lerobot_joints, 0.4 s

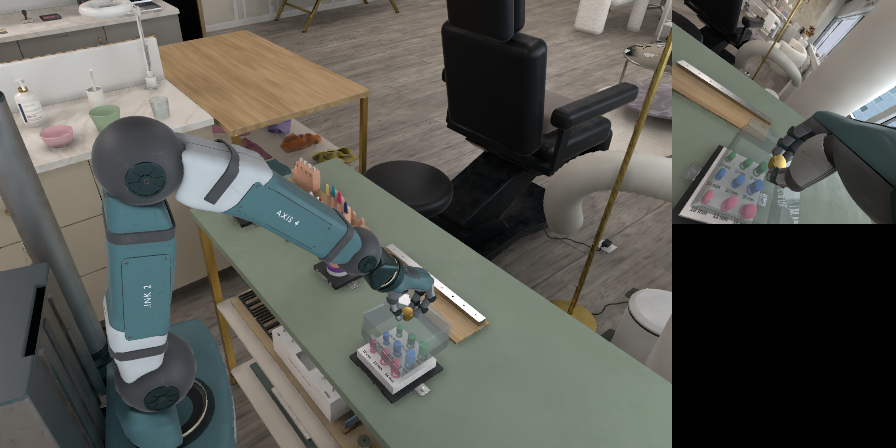R joints -6 3 133 6 3, 506 60 165, 3 3 -100, 100 6 3, 17, tips 15 28 125, 25 59 126, 7 61 126. Torso joints 627. Camera 160 -538 870, 26 76 -59, 94 -33 -1
{"j1.pos": -5.6, "j2.pos": 3.2, "j3.pos": 132.5, "j4.pos": 5.5, "j5.pos": 2.8, "grip.pos": 17, "thumb_x.pos": 14.7, "thumb_y.pos": 28.3, "thumb_z.pos": 125.0, "index_x.pos": 24.5, "index_y.pos": 59.5, "index_z.pos": 125.5, "middle_x.pos": 6.7, "middle_y.pos": 60.7, "middle_z.pos": 125.7, "t1.pos": 626.8}

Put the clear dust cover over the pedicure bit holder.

{"j1.pos": -6.2, "j2.pos": 5.3, "j3.pos": 135.2, "j4.pos": 1.0, "j5.pos": 3.2, "grip.pos": 2, "thumb_x.pos": 16.7, "thumb_y.pos": 35.3, "thumb_z.pos": 123.0, "index_x.pos": 23.9, "index_y.pos": 55.8, "index_z.pos": 124.8, "middle_x.pos": 6.6, "middle_y.pos": 58.0, "middle_z.pos": 124.7, "t1.pos": 626.9}
